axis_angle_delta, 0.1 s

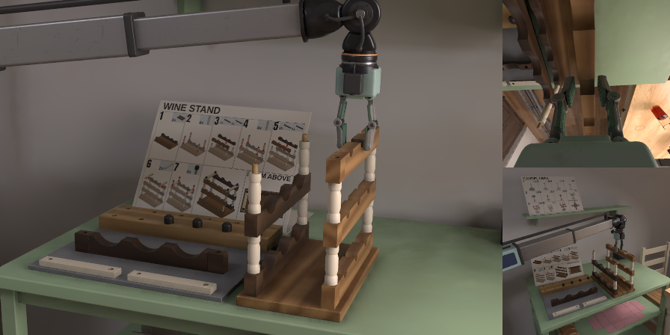R 1066 171 1080, 0 0 -100, 100 -1 0, 37. Camera 1332 -1122 1336, -33 92 -23, 94 34 1

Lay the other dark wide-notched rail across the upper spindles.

position: -2.6 -0.4 3.2; rotation: 0.00 0.00 -1.00 6.5
